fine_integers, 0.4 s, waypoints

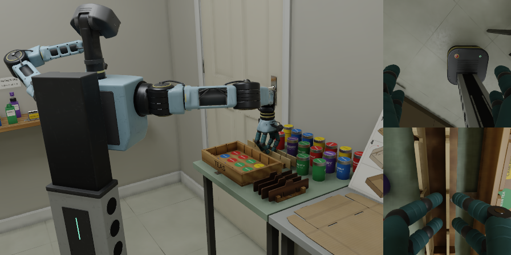R 472 -503 46, 0 0 -100, -76 65 0, 11, tips 19 -13 131, 19 14 131, -19 14 131, -19 -14 131. L 346 221 293, 0 0 -100, 0 -100 0, 112, tips 19 66 131, 19 -66 131, -19 -66 131, -19 66 131. Base. Camera -1005 -790 649, 87 37 -31, 37 -93 -7
47179,-50284,4597,13099,-28504,-16,1067,1857,-1296,13141,1857,1391,13115,-1857,1391,13115,-1857,-1392,13115,34579,22146,29290,-31409,-6,31,11170,1857,6611,13104,1857,-6608,13104,-1857,-6608,13104,-1857,6613,13101,0,0,0

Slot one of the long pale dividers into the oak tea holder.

47205,-50267,4311,13102,-28524,14,33,1857,-555,13145,1857,552,13120,-1857,548,13119,-1857,-541,13118,34559,22162,29294,-31417,-6,16,11170,1857,6611,13104,1857,-6608,13104,-1857,-6608,13104,-1857,6613,13101,-2,4,4
